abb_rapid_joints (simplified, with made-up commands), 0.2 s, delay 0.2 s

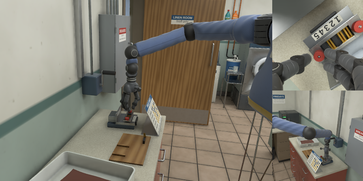R joints 82 70 -100 94 -72 -4 73, 681 -614 100, 1 0 -100, 76 65 1, 24, tips 0 -24 177, 15 22 178, -15 23 178. Torso joints 905. Camera 676 746 650, -2 -95 -30, -100 1 3
MoveAbsJ [82.2,70.2,-100.2,94.1,-72.1,-4.3,73.2], v10, fine, tool0;
g_MoveTo 24.4;
Set_thumb [0.0,-24.1,176.6];
Set_index [15.2,22.5,178.0];
Set_middle [-15.2,23.1,178.1];
Set_torso [904.9];

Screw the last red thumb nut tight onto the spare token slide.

MoveAbsJ [85.2,69.7,-104.2,93.9,-71.0,-3.4,28.7], v80, fine, tool0;
Set_thumb [0.0,-23.8,176.5];
Set_index [15.2,22.5,177.9];
Set_middle [-15.2,23.3,178.0];
Set_torso [903.7];
